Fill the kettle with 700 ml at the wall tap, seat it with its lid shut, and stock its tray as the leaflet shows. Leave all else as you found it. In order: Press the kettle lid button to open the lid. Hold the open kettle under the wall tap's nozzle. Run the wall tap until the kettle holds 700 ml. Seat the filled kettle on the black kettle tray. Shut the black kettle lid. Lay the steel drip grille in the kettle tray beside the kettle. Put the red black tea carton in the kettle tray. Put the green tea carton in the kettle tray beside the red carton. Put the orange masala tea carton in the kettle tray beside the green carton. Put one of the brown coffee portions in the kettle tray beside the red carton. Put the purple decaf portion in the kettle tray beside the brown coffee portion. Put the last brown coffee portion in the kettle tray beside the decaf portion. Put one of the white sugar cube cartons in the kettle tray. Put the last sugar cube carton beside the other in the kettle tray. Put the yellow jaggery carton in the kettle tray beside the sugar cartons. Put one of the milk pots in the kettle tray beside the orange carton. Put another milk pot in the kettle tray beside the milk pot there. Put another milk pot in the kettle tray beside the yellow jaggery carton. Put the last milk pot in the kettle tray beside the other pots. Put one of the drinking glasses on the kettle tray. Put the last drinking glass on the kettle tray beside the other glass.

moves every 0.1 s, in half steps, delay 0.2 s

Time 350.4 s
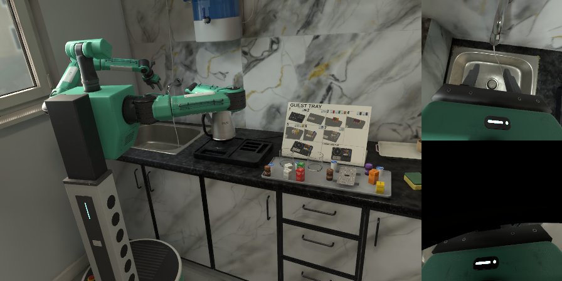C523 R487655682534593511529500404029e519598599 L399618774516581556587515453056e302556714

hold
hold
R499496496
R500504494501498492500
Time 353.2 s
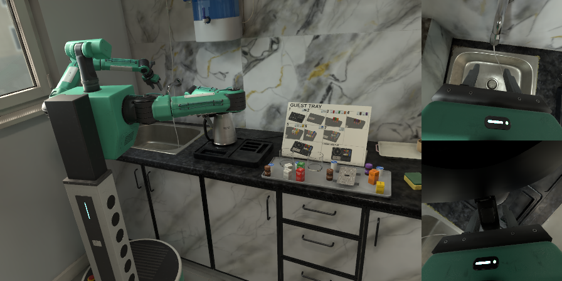C523 R486656681537592511530499405048e519599599 L399618774516581556587515453056e302557714

R494390498507500475460
R504400501505500485460
R525430507
R547466512
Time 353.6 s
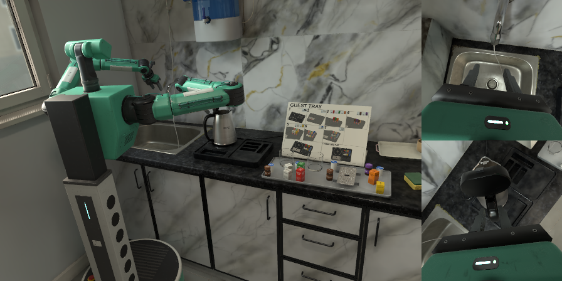C523 R484638680551584516529500404030e518593604 L398618774516581556587515453056e302557714

R559490515
R556502516
R550510514
R547516512
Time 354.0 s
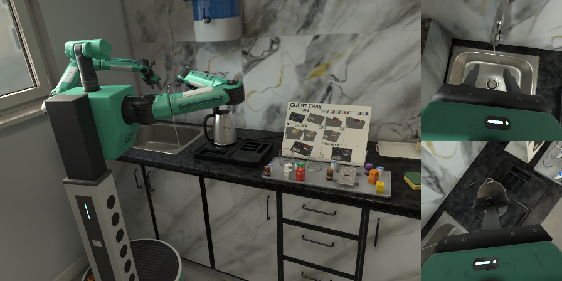C523 R492626683555582517529500404000e518591601 L399618774516581556587515453056e302557714

R541522510
R537526509
R529530508
R523534508e501504498
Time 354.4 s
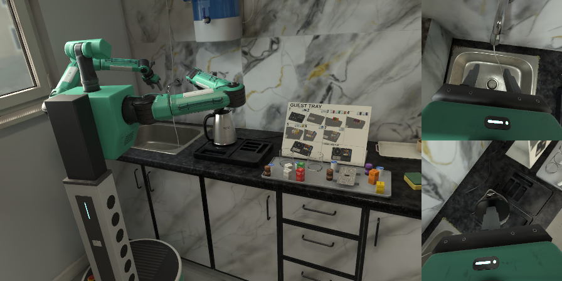C523 R503630686555582517529500404000e519593597 L398618774516581556587515453056e302557714

R515534505 Le503506503
R510530501
R504528499
R503520499e499500504
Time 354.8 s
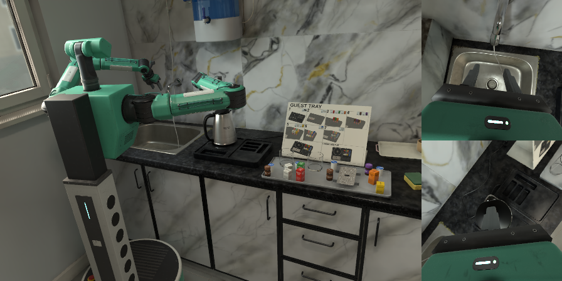C523 R508637688555582517529500404000e519595595 L399618774516581556587515453056e302556714

R500518500e500500506
R501524498e498502506
R501526498497500501500
hold
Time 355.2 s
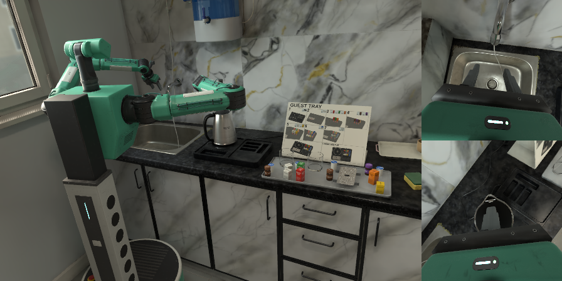C523 R509640688556581518529501404000e519596595 L398618774516581556587515453056e302556714

hold
hold
hold
R495504496
R489478496
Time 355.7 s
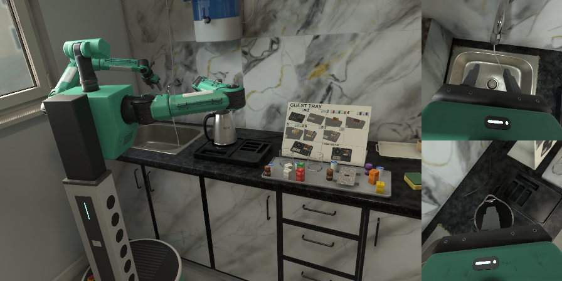C523 R509640688557581518529501404000e519595595 L398618774516581556587515453056e302557714

R479446493496498505500
R467418490496494505540
R452430487493482508540
R445460489487472512540
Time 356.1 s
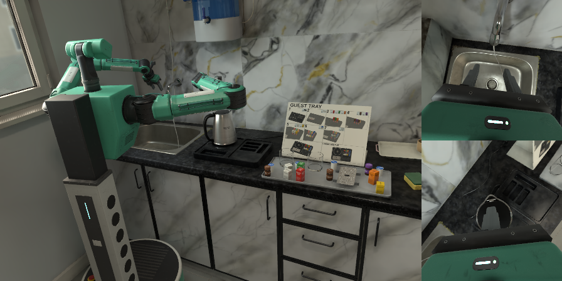C523 R507634688554582517530499405000e519595596 L399618774516581556587515453056e302557714

R444486491484468515537
R446496491483468517500
R445502489483468517500e498488506
R443500488485466518500e498490506
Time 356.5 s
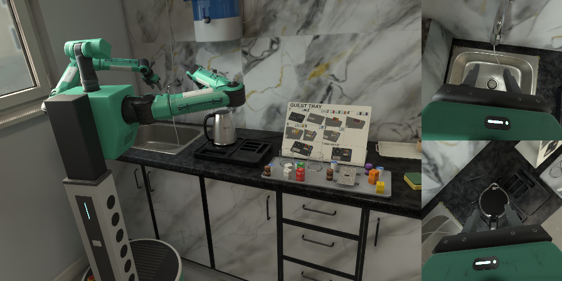C523 R496626686543588518548495413060e519592596 L398618774516581556587515453056e302557714

R443500488486468516500
R445502489484468515500
R447504487484468515500
R447502487483468517500
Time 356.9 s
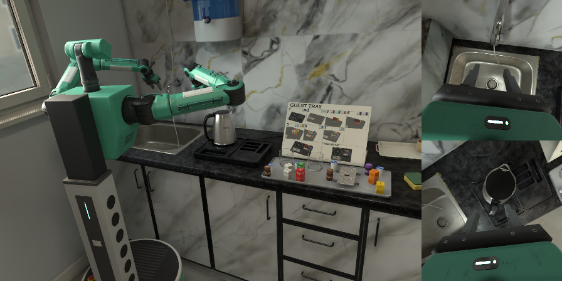C523 R485627683528595516568493427060e519590597 L398618774516581556587515453056e302557714

R445500487483468517500
R445500487484468515500
R445500487486466516500
R448500486486468516500
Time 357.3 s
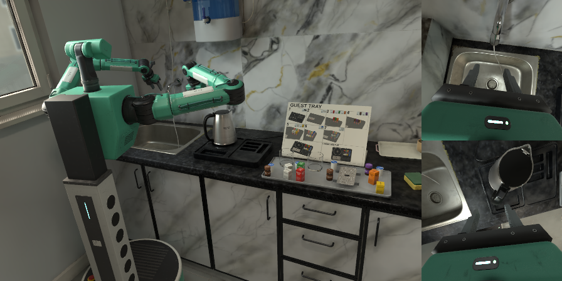C523 R474627681513599510584494446060e518590600 L399618774516581556587515453056e302557714

R457498489487474512500
R467498490490482509500
hold
R492500497499498502500
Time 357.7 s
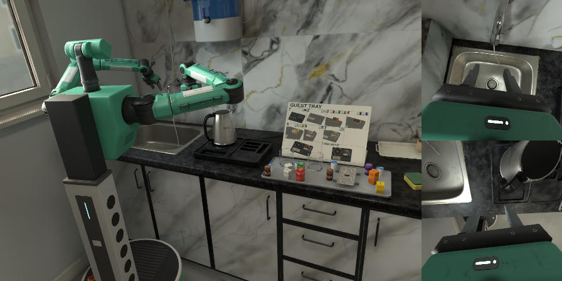C523 R465628679502600501594499465060e518590604 L398618774516581556587515453056e302557714

hold
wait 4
R496500499
hold
hold
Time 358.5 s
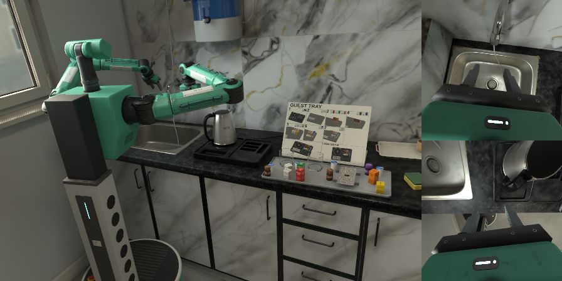C523 R464628678500600500595500467060e518590605 L398618774516581556587515453056e302557714

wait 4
B500498500
B499493499
B497486498
B496478497
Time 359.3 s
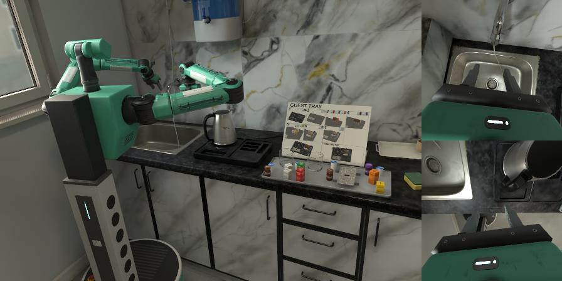C523 R464628678500600500594500467060e518590605 L399618774516581556587515453056e302557714

R504498495 B494471497
B493463496
B491456494
B491450493
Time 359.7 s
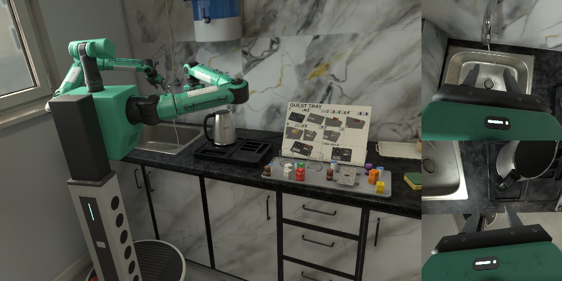C523 R470628675501600500594500467060e526590600 L405618771517581556587515452056e311557711

B490446493
B489440492
B487436491
B486433491
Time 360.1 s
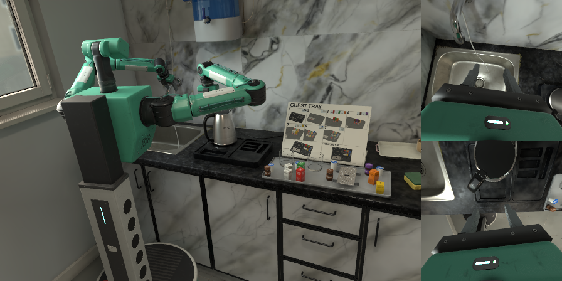C523 R491628663500600500594500465060e544590588 L429618759518581556586515451056e331557702

B486431491
B486427490
B486427491
B486428491
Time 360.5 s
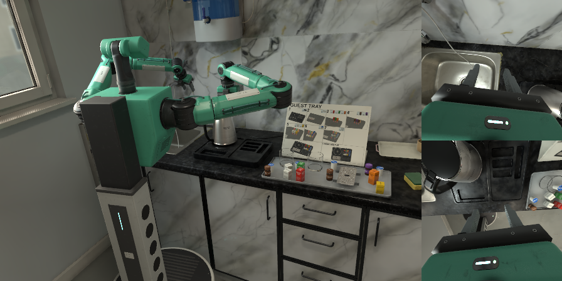C523 R518628646500600500593500462060e569590569 L458618744519581555584515448056e359557690

B486427490
B486429490
B486431491
B487434491
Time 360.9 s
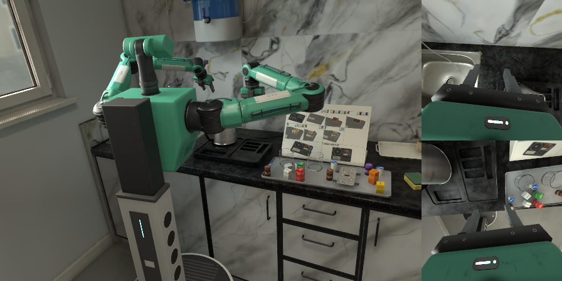C523 R544628630500600500592500460060e596590549 L486618729520581555583515446056e389557675

B488438492
B489444493
B490449493
B492456494
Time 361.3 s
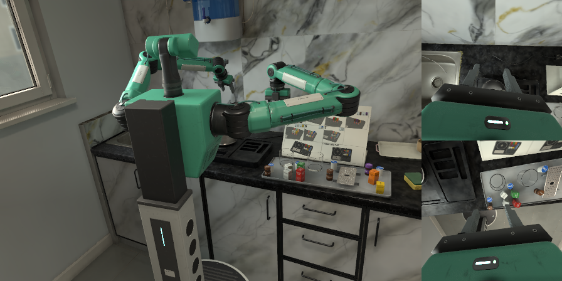C523 R574628609500600501591500458060e620590530 L519618710522581554581516444056e416557661

B493461495
B494468496
B495476496
B497483497
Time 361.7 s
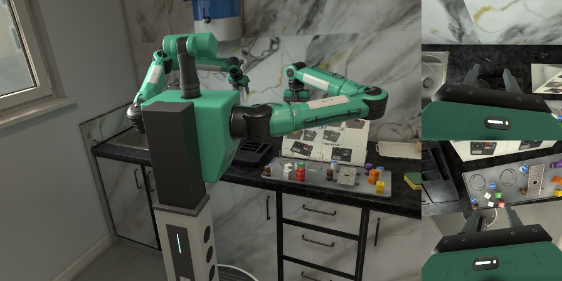C523 R592628596500600500590500456060e636590517 L539618699523581554580515443056e435557651

B498491499
hold
hold
hold
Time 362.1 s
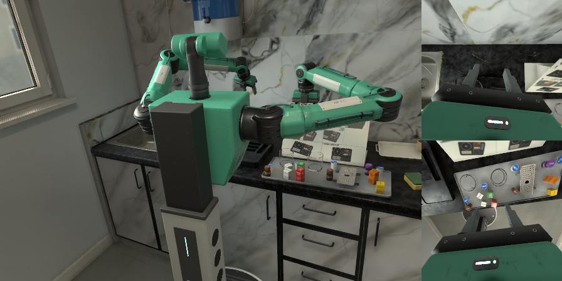C523 R599628591500600501589500455060e643590511 L547618694523581554580515442056e443557647

hold
hold
hold
hold
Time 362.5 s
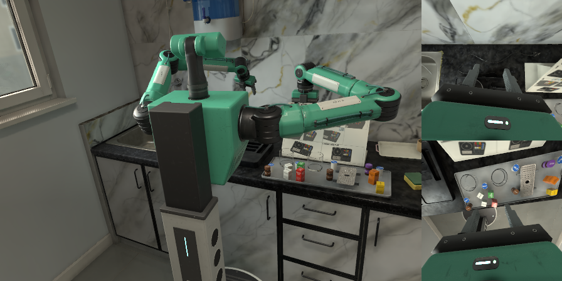C523 R598628591500600500589500455060e643590511 L546618694523581553580515442056e443557647

hold
hold
hold
R501480496 L475498498
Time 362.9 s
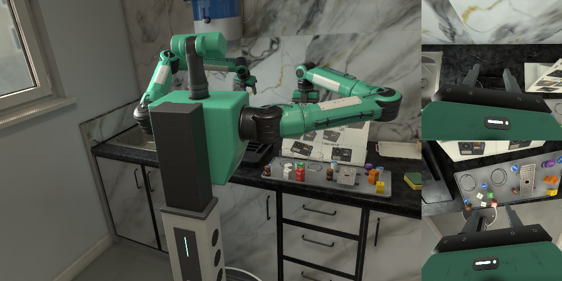C523 R599628591500600500589500455060e643590511 L546618694523581553580515442056e443557647

R508470490 L451496500
R527500478 L423494500
R549548464 L409494499e421494501
R562578456 L405496498e416494498
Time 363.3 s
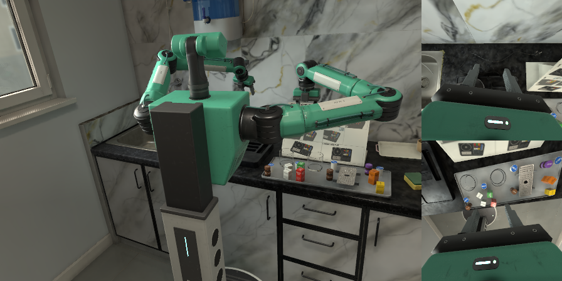C523 R600625590500600500589500455060e643590510 L542618694523581553580515442056e438557648

R563584455500500500517 L407496499e415498495
R562584456 L404496500e413502492
R559582460 L404496502e414506491
R557582461 L404496502e416508487
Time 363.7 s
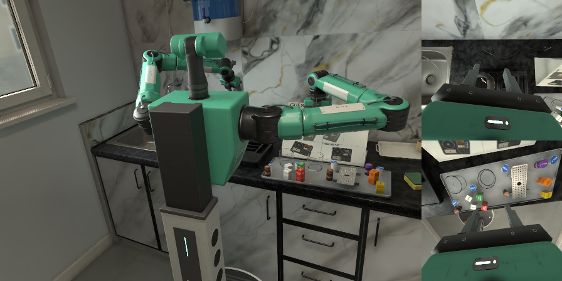C523 R612639582500600500589500455061e642595495 L523617694524581554580515442056e420555647

R560586458 L404496502e414512484
R560584458 L404496500e416516480
R560584458 L403496499e415518476
R557584461 L404498500e419516471
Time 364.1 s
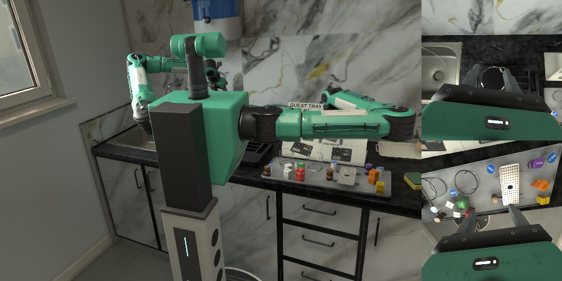C523 R622654575500600500589500455077e640598482 L506617694524581553580515442056e401556644

R554584462 L404496500
R537570475 L406496500
R517554487 L404496500
R503528497 L404496502
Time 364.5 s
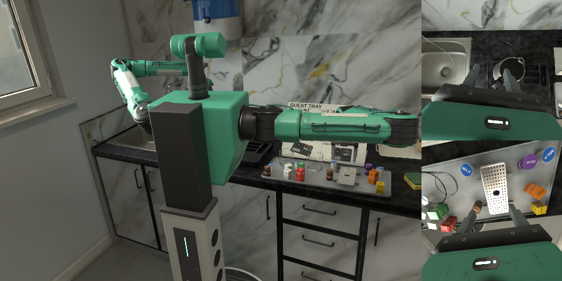C523 R637675566500600500589500455077e638600475 L484616694524581553580515442056e383560638

R499508497 L404496502502500501500e426534457
L404496500e431536454
L405496498e433538450
L404496500
